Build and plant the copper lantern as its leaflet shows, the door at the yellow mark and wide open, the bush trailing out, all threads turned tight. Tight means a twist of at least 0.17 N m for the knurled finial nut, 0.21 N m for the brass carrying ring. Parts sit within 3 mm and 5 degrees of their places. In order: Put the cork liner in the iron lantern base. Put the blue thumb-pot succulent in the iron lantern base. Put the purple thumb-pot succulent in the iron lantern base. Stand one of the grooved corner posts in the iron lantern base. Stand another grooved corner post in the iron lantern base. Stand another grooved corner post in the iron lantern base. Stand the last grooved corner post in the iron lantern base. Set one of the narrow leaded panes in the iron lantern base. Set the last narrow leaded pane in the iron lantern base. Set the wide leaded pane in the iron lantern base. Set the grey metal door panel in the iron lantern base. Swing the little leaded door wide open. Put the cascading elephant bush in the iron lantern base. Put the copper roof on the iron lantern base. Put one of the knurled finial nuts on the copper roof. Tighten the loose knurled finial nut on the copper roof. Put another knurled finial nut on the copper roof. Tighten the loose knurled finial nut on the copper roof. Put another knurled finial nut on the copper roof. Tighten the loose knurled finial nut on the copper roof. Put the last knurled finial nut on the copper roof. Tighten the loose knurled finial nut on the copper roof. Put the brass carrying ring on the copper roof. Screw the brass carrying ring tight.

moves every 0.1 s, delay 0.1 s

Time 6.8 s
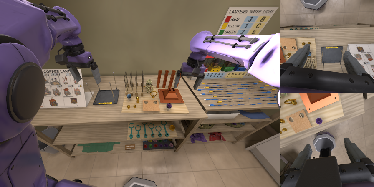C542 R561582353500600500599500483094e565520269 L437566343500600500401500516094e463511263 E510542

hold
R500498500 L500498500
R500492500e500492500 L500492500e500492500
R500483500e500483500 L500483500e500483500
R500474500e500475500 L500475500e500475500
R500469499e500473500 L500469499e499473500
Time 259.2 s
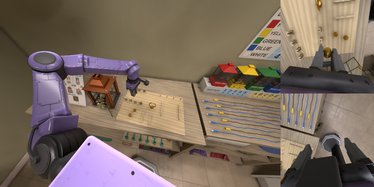C550 R652577271500600500533500406094e588509218 L488630358500600501457501409023e415551323 E526550

L496465505500443500500
L495466506500443500500
L494467507500443500500
L493468509500443500500
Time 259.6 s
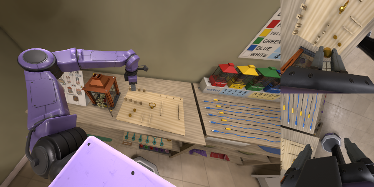C550 R652577271500600500533500406094e588509218 L486617360500600501527501404023e413548321 E526550

L492469510500443500500
L491470511500443500500e498496497
L490471511500443500500
L488472513500442500500
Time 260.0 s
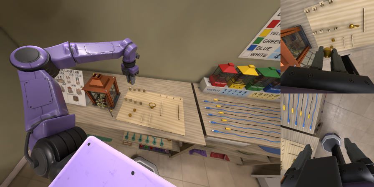C550 R652577271500600500533500406094e588509218 L484606363500600500583500444023e412545319 E526550

L486473515500442500500
L485475516500443500500
L483478517500443500500
L481480519500443500500
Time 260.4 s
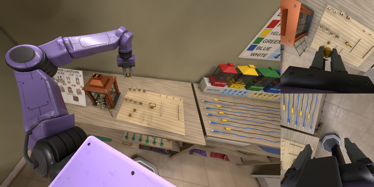C550 R652577271500600500533500406094e588509218 L479596368500600500599500513023e412544318 E526550

L479483520499444500500
L478486521499445500500
L476489522500446501500
L475493523500446501500
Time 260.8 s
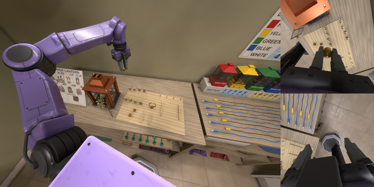C550 R652577271500600500533500406094e588509218 L472590375500600499568500573023e412543317 E526550

L474498522500448501500
L473503522500449500500
L473508521500450500500
L472515520500451500500
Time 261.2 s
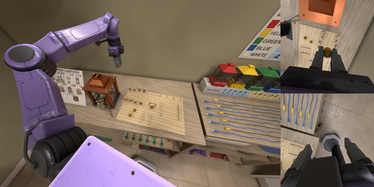C550 R652577271500600500533500406094e588509218 L462589383500600499509501600023e411544318 E526550

L472521519500451500500
L473530517500451500500
L476537514501452500500
L481542509500458500500
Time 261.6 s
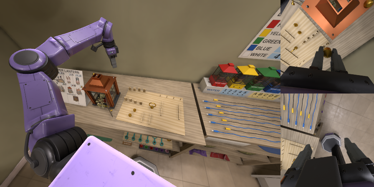C550 R652577271500600500533500406094e588509218 L453596390501600499450501586023e410548319 E526550

L487542505500466500500
L493533502500477500500
L497522500500487500500
L500510500
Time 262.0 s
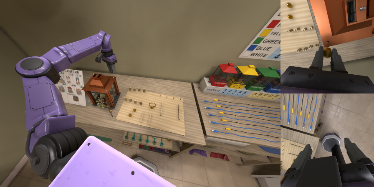C550 R652576271500600500533500406094e588509218 L447610393501600499417501556023e407555319 E526550

hold
hold
L500500500
hold
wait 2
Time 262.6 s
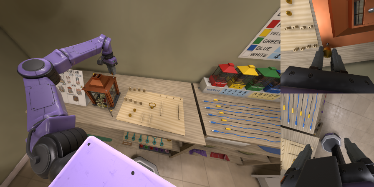C550 R652577271500600500533500406094e588509218 L447613393501600499415501552023e406556320 E526550

L500500499
L500502498
L499504497
L499506497
L498506497
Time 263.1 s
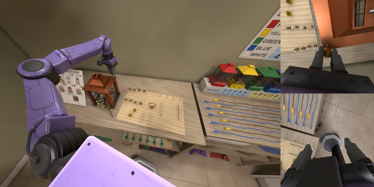C550 R652577271500600500533500406094e588509218 L447614392501600499415501552023e406556319 E526550

L499506498
L499505498
L499505497
L499505498
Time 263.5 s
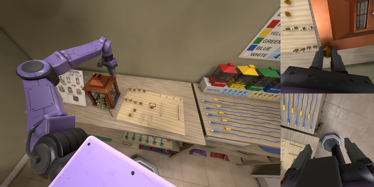C550 R652577271500600500533500406094e588509218 L446616392501600499415501552023e405557319 E526550

L499506498
L500507499
L500507500
L500506500
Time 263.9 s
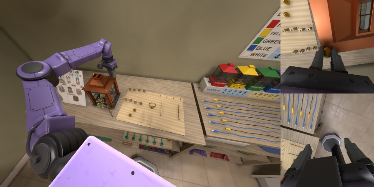C550 R652577271500600500533500406094e588509218 L446619391501600499415501552023e404558319 E526550

L500506500
L500506500
hold
hold
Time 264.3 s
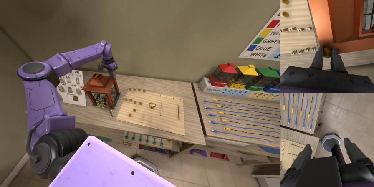C550 R652577271500600500533500406094e588509218 L446620391501600500415501552023e404559319 E526550

hold
hold
L500502499500524500500
L500502500500547500500
L500502500500565501500
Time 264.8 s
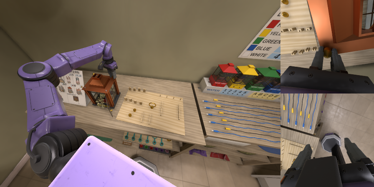C550 R652577271500600500533500406094e588509218 L446620392501600500418501557023e404559319 E526550

L500502500500569501500
L500502500500570500500
L500502499500569500500
L500502499501569500500
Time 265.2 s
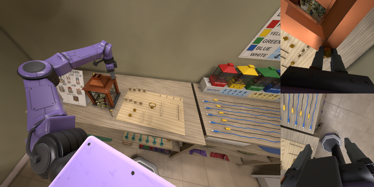C550 R652577271500600500533500406094e588509218 L446621392500600499485501599023e405558319 E526550

L500502499501570500500
L500502499500570500500
L500502499500570500500
L500502499500570500500
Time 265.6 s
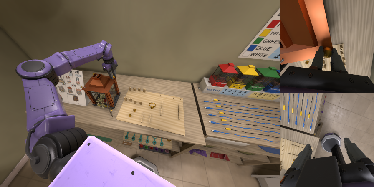C550 R652577271500600500533500406094e588509218 L446621391500600500565500576023e405557319 E526550

L500502499500570500500
L500502499500570500500
L500501499500570500500
L500501499500570500500
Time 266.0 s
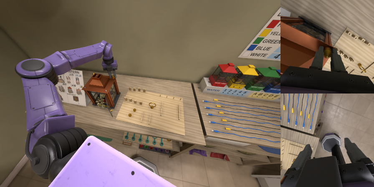C550 R652577271500600500533500406094e588509218 L446621391500600500600500501023e405556319 E526550

L500501499500570500500
L500501499500570500500
L500501499500569500500
L500501500500569500500
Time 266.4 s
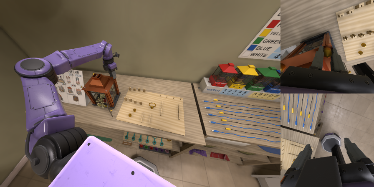C550 R652577271500600500533500406094e588509218 L446621391500600500566500425023e405555319 E526550

L500501500500569500500
L500501500500570500500
L500501500500570500500
L500501500500570500500
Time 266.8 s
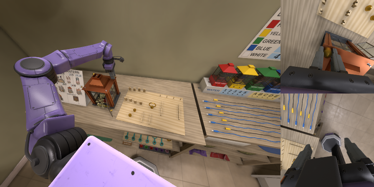C550 R652577271500600500533500406094e588509218 L446621392500600500488500401023e406554319 E526550

L500501500500569500500
L500501500500569500500
L500501500500565500500
L500501500500546500500
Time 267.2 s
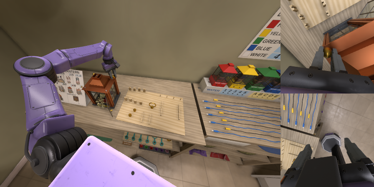C550 R652577271500600500533500406094e588509218 L446621392500600500417500444023e406553319 E526550

hold
hold
hold
hold
